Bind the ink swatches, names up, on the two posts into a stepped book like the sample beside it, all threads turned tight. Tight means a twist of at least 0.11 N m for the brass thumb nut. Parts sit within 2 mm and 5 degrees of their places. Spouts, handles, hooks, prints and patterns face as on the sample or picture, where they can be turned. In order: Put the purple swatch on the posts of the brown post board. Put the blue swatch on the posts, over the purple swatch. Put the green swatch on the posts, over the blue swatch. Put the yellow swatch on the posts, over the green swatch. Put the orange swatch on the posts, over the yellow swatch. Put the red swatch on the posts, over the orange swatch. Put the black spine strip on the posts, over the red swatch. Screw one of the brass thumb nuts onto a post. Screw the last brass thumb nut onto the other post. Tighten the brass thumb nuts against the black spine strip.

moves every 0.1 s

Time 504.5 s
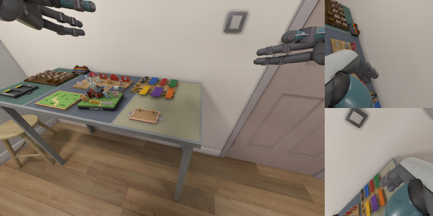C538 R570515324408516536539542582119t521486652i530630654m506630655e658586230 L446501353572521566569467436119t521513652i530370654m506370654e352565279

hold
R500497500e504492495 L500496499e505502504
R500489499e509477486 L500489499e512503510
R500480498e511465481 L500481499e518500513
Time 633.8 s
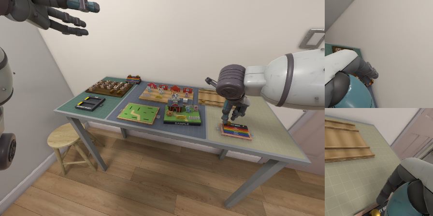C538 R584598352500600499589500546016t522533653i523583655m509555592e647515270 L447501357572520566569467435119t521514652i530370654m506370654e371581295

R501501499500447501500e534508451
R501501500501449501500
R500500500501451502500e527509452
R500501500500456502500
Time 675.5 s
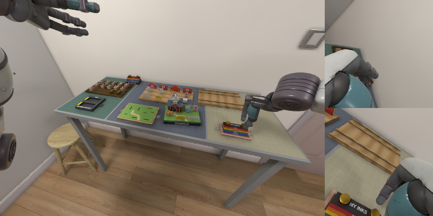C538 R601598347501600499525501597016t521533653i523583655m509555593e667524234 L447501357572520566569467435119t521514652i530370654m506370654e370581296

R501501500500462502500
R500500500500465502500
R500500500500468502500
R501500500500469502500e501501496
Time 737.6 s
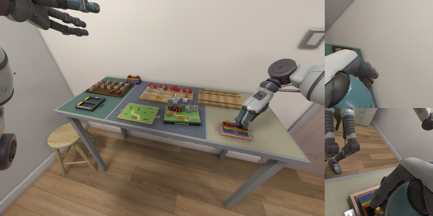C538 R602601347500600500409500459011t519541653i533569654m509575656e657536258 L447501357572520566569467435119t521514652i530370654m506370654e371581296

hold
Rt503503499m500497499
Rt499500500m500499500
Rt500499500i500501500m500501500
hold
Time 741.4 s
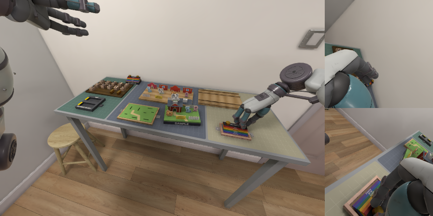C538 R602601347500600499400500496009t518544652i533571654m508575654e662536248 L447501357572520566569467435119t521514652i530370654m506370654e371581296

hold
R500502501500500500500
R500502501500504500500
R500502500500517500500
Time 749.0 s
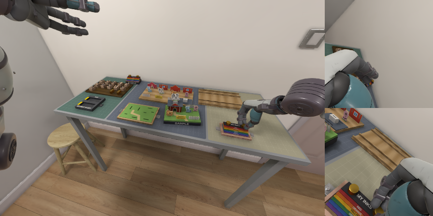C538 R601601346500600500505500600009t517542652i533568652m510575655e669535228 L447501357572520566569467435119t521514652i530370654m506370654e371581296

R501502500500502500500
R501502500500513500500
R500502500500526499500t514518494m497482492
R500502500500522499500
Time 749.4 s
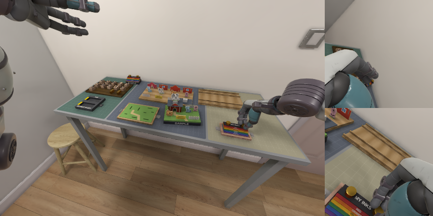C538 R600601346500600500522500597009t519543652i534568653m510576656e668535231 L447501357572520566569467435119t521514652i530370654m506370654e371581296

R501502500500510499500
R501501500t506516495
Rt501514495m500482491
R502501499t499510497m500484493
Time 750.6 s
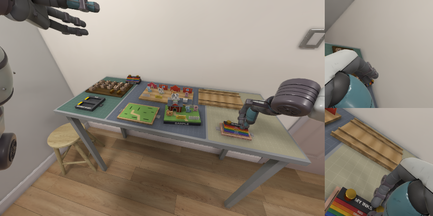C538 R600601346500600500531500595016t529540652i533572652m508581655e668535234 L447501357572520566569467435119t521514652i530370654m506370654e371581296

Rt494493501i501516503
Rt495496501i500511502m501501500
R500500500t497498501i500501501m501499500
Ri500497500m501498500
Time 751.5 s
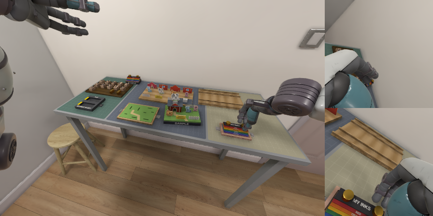C538 R600600346500600500528500596028t522534653i534582654m509583654e668535232 L447501357572520566569467435119t521514652i530370654m506370654e371581296

R501487499500476501500
R501495499500468501500e505498481
R502500500500465501500
R502500501500465501500
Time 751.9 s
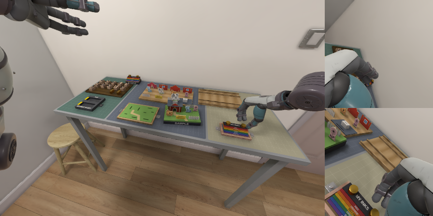C538 R601597346501600500484500599028t522534653i534582654m509583654e670534226 L447501357572520566569467435119t521514652i530370654m506370654e371581296

R502501501500466501500
R501501501500467501500
R501500500499467501500
R501500500499467501500e497500513
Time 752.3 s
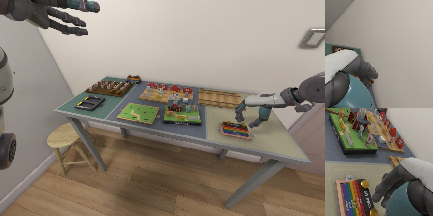C538 R601597346501600500439500579028t522534653i534582654m509583654e670536227 L447501357572520566569467435119t521514652i530370654m506370654e371581296

R501501501499466501500
R501501502499463501500
R500502501499460501500e490504533
R500501502499457501500
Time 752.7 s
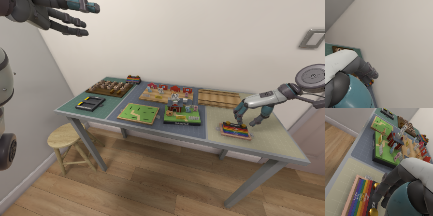C538 R602597347500600501406500535028t522534653i534582654m509583654e667537237 L447501357572520566569467435119t521514652i530370654m506370654e371581296

R500500502499454500500
R500500502499452500500e479500548
R499501501498451499500
R499500501498452499500e474498548
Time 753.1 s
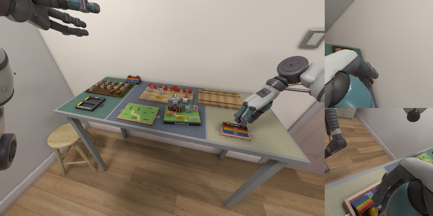C538 R602597347499600502406500466028t522534653i534582654m509583654e659538255 L447501357572521566569467436119t521514652i530370654m506370654e371581296

R498501501498454499500
R495498503499464499500
R491496503499475499500e483494524
R486496503499481498500
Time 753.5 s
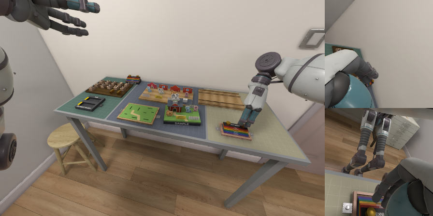C538 R600597348499600501438500422028t522534653i534582654m509583654e650537269 L447501357572521566569467436119t521514652i530370654m506370654e371581295

R482497505499482498500
R476501507499481499500
R474502508500481500500e479492525
R477503506500482499500e480485522
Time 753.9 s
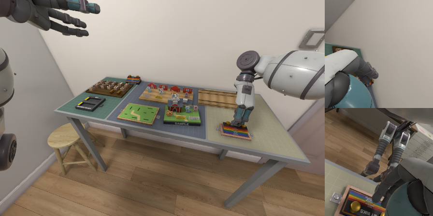C538 R590597351499600500462500407028t522534653i534582654m509583654e642536279 L447502357572521566569467436119t521514652i530370654m506370654e371581295

R483502504500482499500e482483518
R489504503500482500500e485482513
R494505502500484500500e487483511
R497509501500490500500e491487507
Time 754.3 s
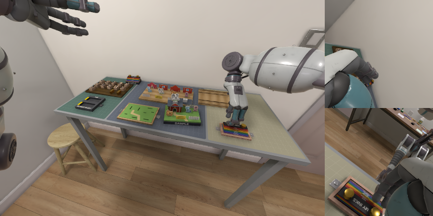C538 R585598352500600500488500401028t522534653i534582654m509583654e636528285 L447501357572520566569467435119t521514652i530370654m506370654e371581296

R499511500e496494503
R500507500e498498502
hold
hold
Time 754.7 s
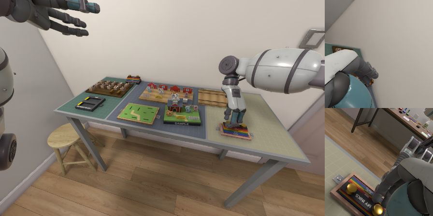C538 R585601352500600500491500400028t522534653i534582654m509583654e634526286 L447501357572520566569467435119t521514652i530370654m506370654e371581295

hold
Rt500502500i500499500m500499500
Rt500505500i500496500m500496500
Ri500496500m500496500
Rt500505500i500496500m500495500
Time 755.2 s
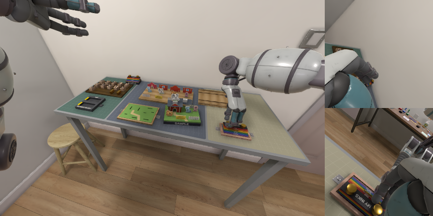C538 R585601352500600500491500400021t522538653i534579654m509580654e634526286 L447501357572520566569467435119t521514652i530370654m506370654e371581296

Rt500504500i500496500m500495500
Rt499504500i500496500m500499500
Rt499504500i500495500m500501500
Rt499500500i499500500m500499500
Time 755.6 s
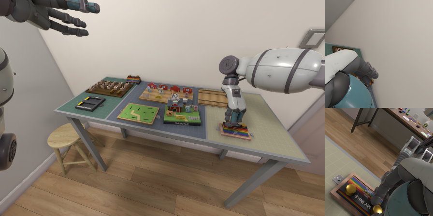C538 R585601352500600500491500400014t521542654i534576655m509577654e634526286 L447501357572520566569467435119t521514652i530370654m506370654e371581296

Rt501503499i499499499m500497499
Rt501505498i499498499m499496499
R500501500500503500500t501504498m500498499
R501501499500518500500t500503499
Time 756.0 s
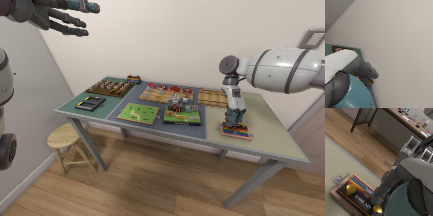C538 R585601352500600500489500401013t522543653i533576655m509576654e635527286 L447501357572520566569467435119t521514652i530370654m506370654e371581296

R502500499500535500500i500497499e516503485
R502500499500546500500m500498500
R502500499501552500500t501504499e530505468
R502500499501554500500t501505499m499497499e534501459
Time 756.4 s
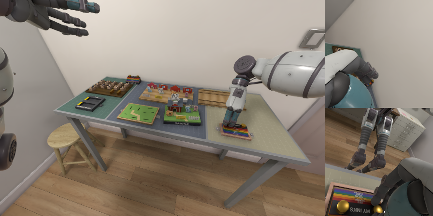C538 R585601352501600500432501427013t521543653i534575654m509576654e644528277 L447501357572520566569467435119t521514652i530370654m506370654e371581295

R502500498501555501500
R501500498501555501500i499497499e534499451
R500500498501554501500e529494450
R500500498501550501500
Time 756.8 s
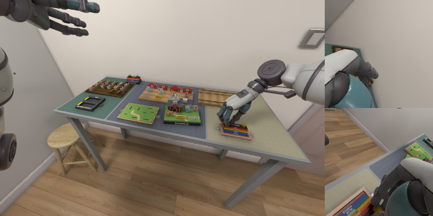C538 R585601352502600499400502499012t521543653i533575654m509575654e657527258 L447501357572520566569467435119t521514652i530370654m506370654e370581296

R499500498501543502500e519494461
R499500499502526502500
hold
Rt502504499
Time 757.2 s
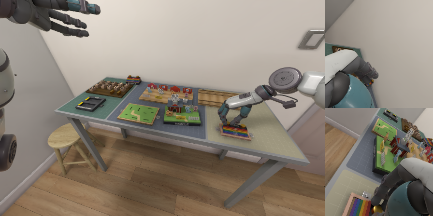C538 R585602351500600500408500539012t521543653i533575654m508575654e662526248 L447502358572520566569467435119t521514652i530370654m506370654e371582295

Rt501503499i500498500m500499500
R500500500500500500500
R500500500500510500500
R500501500500524500500e504488486
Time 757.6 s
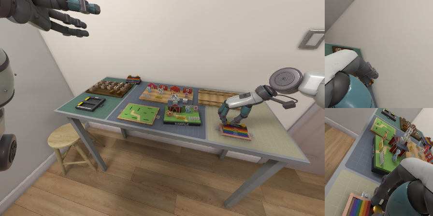C538 R585602351500600500410500545013t521542653i534575655m509576654e662525246 L447502358572520566569467435119t521514652i530370654m506370654e371581295

R500500499500531500500
R499500499500530499500t502504499m500498499
R499500500501528499500i499497499e502494491
R499500500501527500500t502505499e505506490
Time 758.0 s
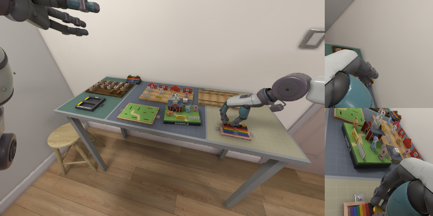C538 R585601351500600500438501579012t521542653i534575654m509575654e664519241 L447501357572520566569467435119t521514652i530370654m506370654e371581296

R499500500501528500500e505518494
R499501500500530500500e504521498
R499500500500531499500e502524504
R498500501501533499500e499522509 Le500500500
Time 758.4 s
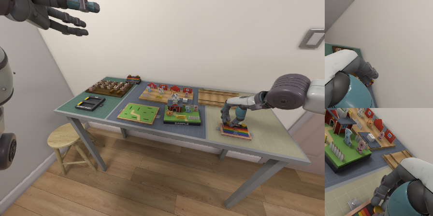C538 R584601351500600499477501597012t520543653i533574654m509576654e665528240 L447501357572520566569467435119t521514652i530370654m506370654e371581296

R499500501501536499500
R500500500501527499500
R499500501500512499500t504505499m500497499
hold
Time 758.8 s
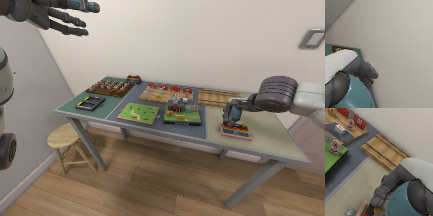C538 R584601351500600500514500599012t519543653i533574654m509576654e664530244 L447501357572520566569467435119t521514652i530370654m506370654e371581296

R500500500
Rt505506499
Rt505511497i499496499m500494498
Rt505518494i499492497m500491496
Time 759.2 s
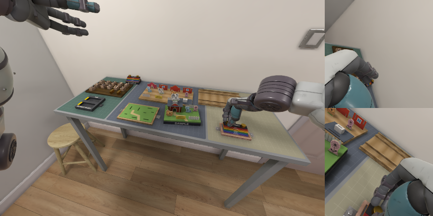C538 R584601351500600500514500599011t521543653i533574654m509575654e664530245 L447501357572520566569467435119t521514652i530370654m506370654e371581296

R500501500500507500500t504519494i499491497
R500502500500518500500
R499502501500524500500
R499502501500525499500e488495525
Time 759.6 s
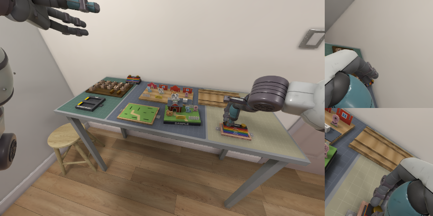C538 R584601351499600500535500594009t521544653i534572654m509575654e661531250 L447501357572520566569467435119t521514652i530370654m506370654e371581296

R499502501500518499500m499491497
R500502501500508499500
hold
hold
